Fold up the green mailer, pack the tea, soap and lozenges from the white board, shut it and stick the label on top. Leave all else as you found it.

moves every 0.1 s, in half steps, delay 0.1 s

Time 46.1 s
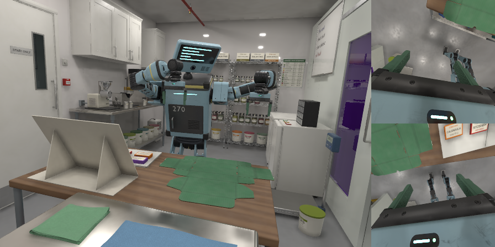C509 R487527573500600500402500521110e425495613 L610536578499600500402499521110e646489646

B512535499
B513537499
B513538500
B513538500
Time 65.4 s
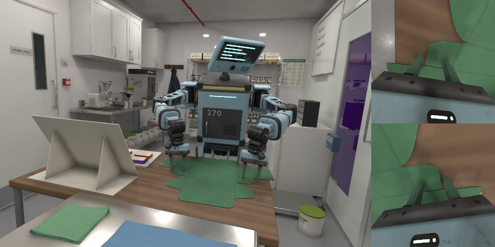C509 R495602513508600498403508522050e463529584 L577599494493600501403493522050e634529546

R520500496 L482502505
R520500496 L477500505
R511500497
R509496497 L484496505501502504500
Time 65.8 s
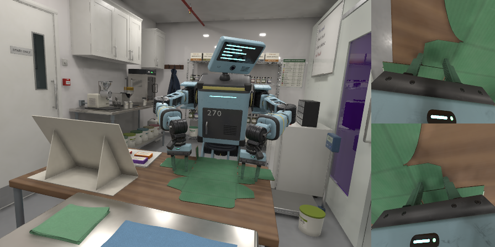C509 R497602512507600498403507523051e465529583 L575599494494600501402494521051e633529546

R512480495 L482480505
R518460495 L479462506
R527450496 L472452508e493472496
R528460497498498493500 L470458509502502507500
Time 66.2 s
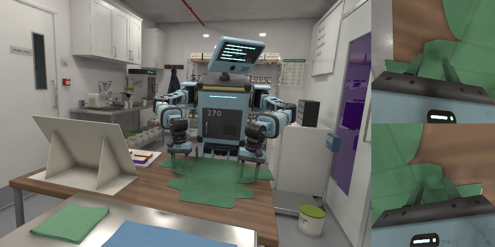C509 R498596512507600498403507523051e465526582 L574594495494600501403494522051e633525546

R508484502496498486500 L491482503504502514500
R479512506495500477500 L520512498505500523500
R470534507494500473500 L529534495506500527500
R475536505493500475500 L525538495506500527500
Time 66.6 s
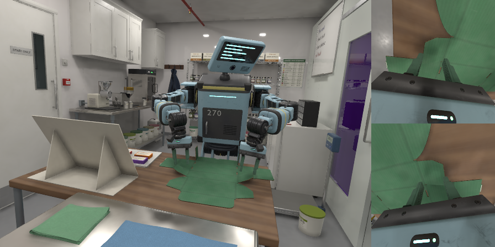C509 R497594512517598495404518522050e458528587 L575592495483599504404483522050e640528547

R493528502497500482500 L509530499505500518500
R505512497499500489500 L496512501501500509500
R516498497497500491500 L484496503501500509500
R518488495495500488500 L482490505504500514500
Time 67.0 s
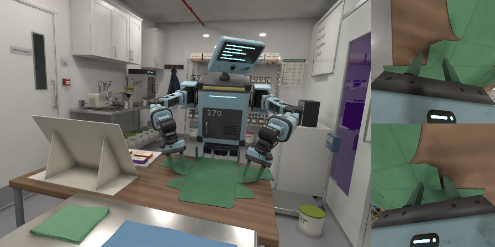C509 R496599513529595493407530521050e457532589 L576597494471596506407471522050e642532548

R518476497496500480500e489498509 L482476505506500521500
R518466497495500471500 L480466504505500529500
R525462495493500468500 L473464506507500532500
R529466495494500473500 L470466507507500525500
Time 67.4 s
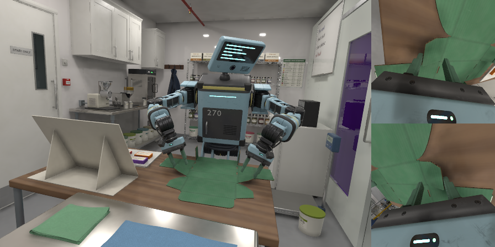C509 R500593512545589489413546520050e454533591 L572591495456589510413454520050e646533549

R543464491497500484500 L455464509503500516500
R559466486 L439468514e476484490
R573482484499500502500 L427484516501500498500
R575504484500500506500 L425504516499500496500
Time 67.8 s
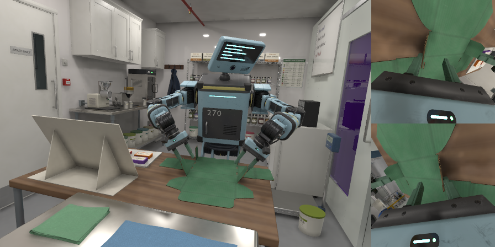C509 R510586509553584488418554519050e458532588 L562584498448584512418446519050e641531547

R570528485502500507500e552502469 L432526516498500493500
R555542486503500505500e548508474 L446540512498500493500
R539544491e538516485 L461546509
R523540495e525520493 L477542505
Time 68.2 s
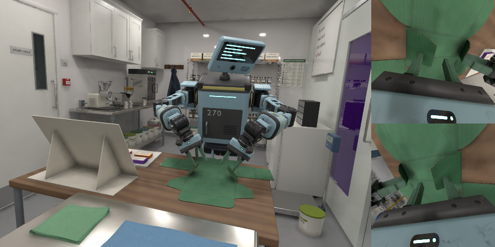C509 R524592506549586489416550519050e468534582 L548590501452587511415450519050e630534547

R511522497 L491524503
R503504499499500502500 L497504501
R495468503501500509500 L504472499499500491500
R484434505503500516500 L515436499497500482500
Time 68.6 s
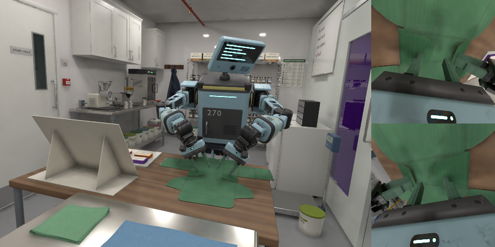C509 R526595506548587489415549519050e469534582 L546593501453587511415451519049e629534547

R466414514505500525500 L534412498495500477500
R452420526508500528510 L554418503494500473510e525430493
R436442542507500525500 L577440508495500475500e547440498
R423470557505500523500 L593468518497500478500
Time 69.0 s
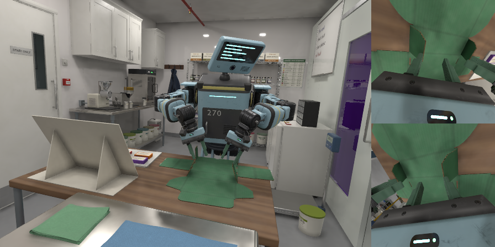C509 R518578510532595492408532521060e462521583 L555576501469595507408468521058e635520545

R418494566505500518500e430474542 L601492524498500480500
R417504568505500516500e431480549 L604502530497500484500
R418514570505500516500e437490551 L604512530497500484500
R421520569504500514500e440496554 L600520528499502485500
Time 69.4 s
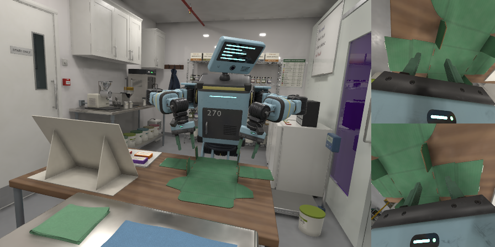C509 R500577524518598495404518522060e448516594 L577574507482598503404482522060e653516549

R425542564505500512500e447508552 L594540526500502487500
R432556554503500509500e457516547 L585554523499500489500
R443564547503500509500 L574562520499500491500
R454560538502500507500 L558558515500500494500
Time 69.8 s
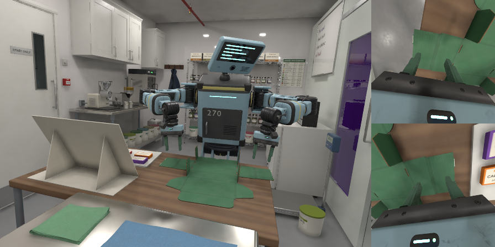C509 R484586538509600497403510522060e438519604 L597584512491600502403491522060e666519555

R472536520 L533536509499500496500
R491512508 L510512503
R500500500
hold
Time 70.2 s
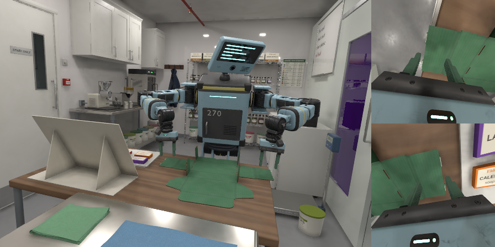C509 R479593542507600498403507522060e436521607 L603590513494600501403494522060e669521556

R500504500 L500504500
R496518507 L501520503
R492532512 L501534503
R492536512 L501534503
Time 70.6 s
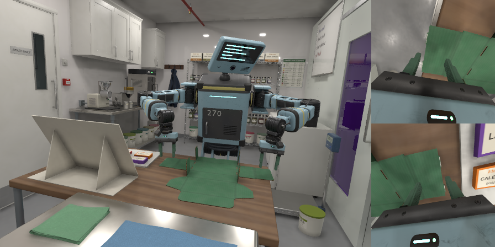C509 R479596543507600498403507522060e435523608 L603594514494600502403494522060e669523556

R496528507 L499528502e496504499
R499524504 L499524502
R500520500 L500518500
R500514500 L500514500
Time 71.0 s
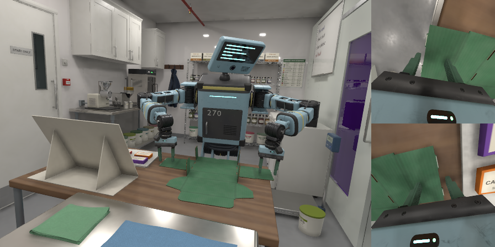C509 R478602544507600498403507522060e436525608 L603599514494600501403494522060e668524556

hold
hold
R505504497 L494502500
R511502497 L489500501
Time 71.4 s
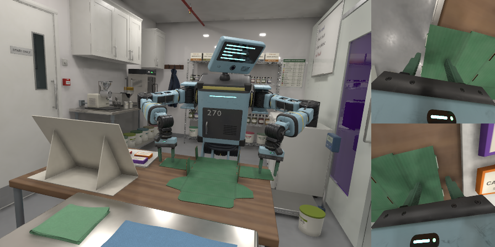C509 R478602544506600498403506523060e436525608 L603600514494600501403493522059e668525556

R518500495 L482500503
R523500495 L482500505
R516500495 L489500503
R509496497 L496496501
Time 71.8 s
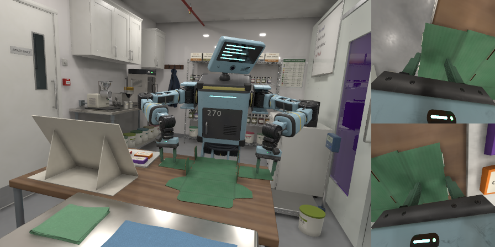C509 R480602543506600498403506523061e437525606 L601600514494600501403494522060e666525555

R511482497 L492482499
R511466497e499480497 L489468501
R516458497 L482460505
R522458497 L477460507
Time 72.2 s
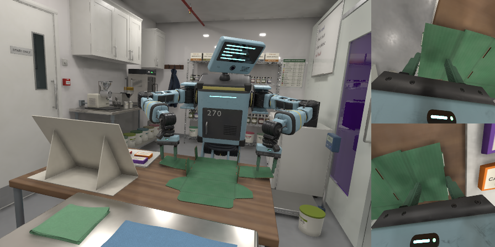C509 R481596543506600498403506523061e437522606 L600594514495600501403495522061e666523555

R529462495499500496500 L470460507501502504500
R527470494500500494500 L473468506502502507500
R495498503 L504498499
R461530509 L539530491e525508514
